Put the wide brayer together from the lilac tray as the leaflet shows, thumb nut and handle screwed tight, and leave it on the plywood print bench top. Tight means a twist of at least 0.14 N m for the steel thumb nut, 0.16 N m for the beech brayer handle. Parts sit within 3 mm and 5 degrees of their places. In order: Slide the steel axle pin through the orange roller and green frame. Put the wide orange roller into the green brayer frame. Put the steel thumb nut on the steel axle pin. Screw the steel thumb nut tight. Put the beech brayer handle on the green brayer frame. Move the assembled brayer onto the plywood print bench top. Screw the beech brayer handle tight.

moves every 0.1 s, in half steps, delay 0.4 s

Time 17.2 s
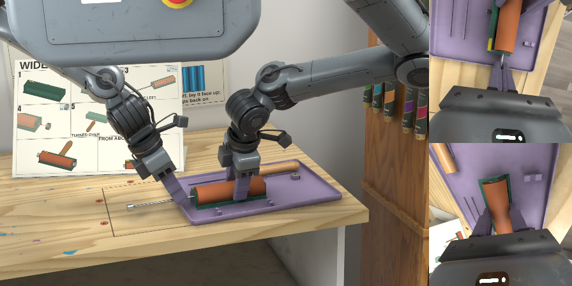C519 R506642586488592537529539413040e587560534 L478642577542590514531500405005e387536569

L501500502500500500523
hold
L500500500
hold
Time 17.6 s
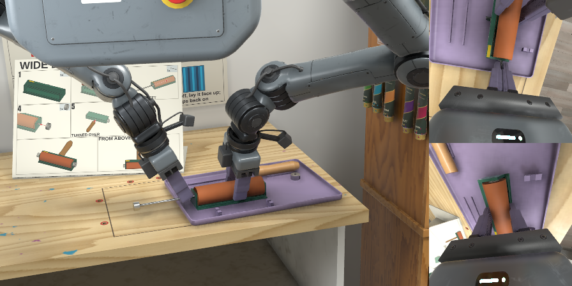C519 R505642586488592537529539413040e587561535 L480642577542590514531500405005e388536569

hold
hold
L497500499
L481500493
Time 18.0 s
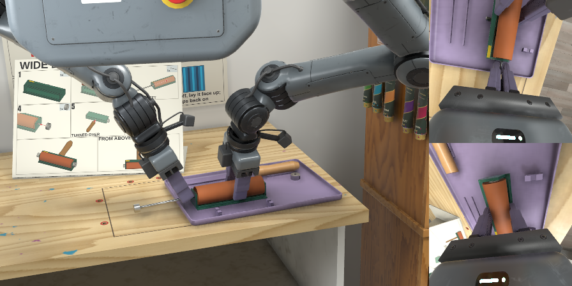C519 R506642586488592537529539413040e587561535 L480642577542590514531500405023e388536569

L458502487
L431504479
L412506472
L405506469e410498454
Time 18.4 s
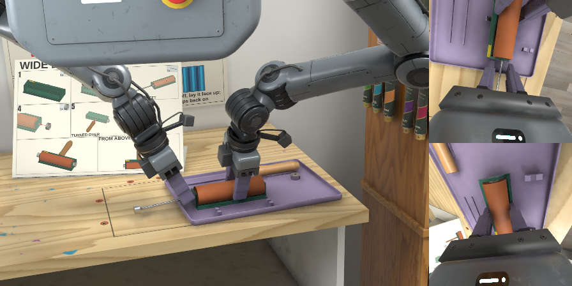C519 R506642586488592537529539413040e587561535 L478642577542590514531500405028e386535569

L407506468e409502445
L426504475e428504449
L450504483e448506458
L476502492e473506474
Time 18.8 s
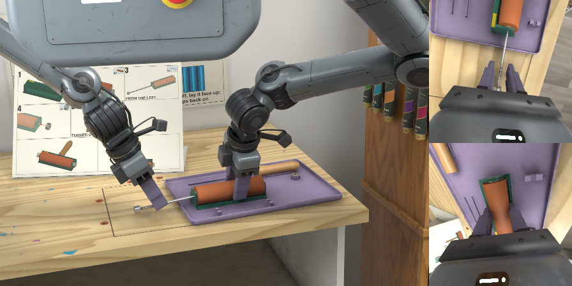C519 R506642586488592537529539413040e587561535 L460643571541590514531500405028e370534562

hold
hold
L501500502500500500480
L500500500
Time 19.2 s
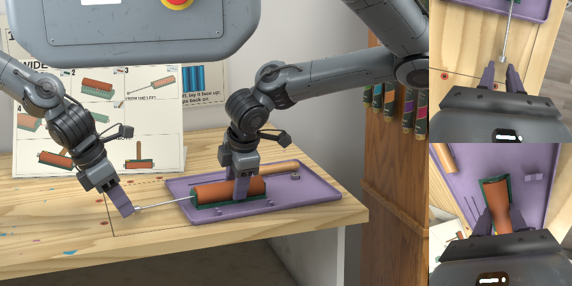C519 R505642586488592537529539413040e587561535 L448643567542590514531500405028e358535553

hold
hold
hold
hold
L501500502
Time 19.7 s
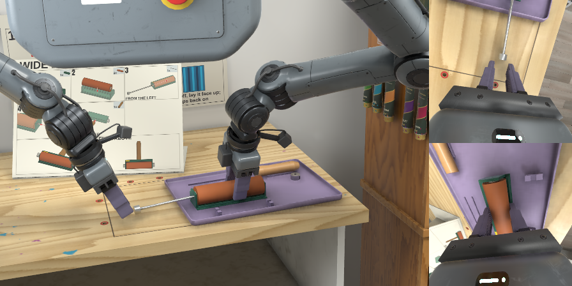C519 R506642586488592537529539413040e587561535 L448643567542590514531500405021e358535553

L509500503
L519500507
L537500512
L555498519
L566496521
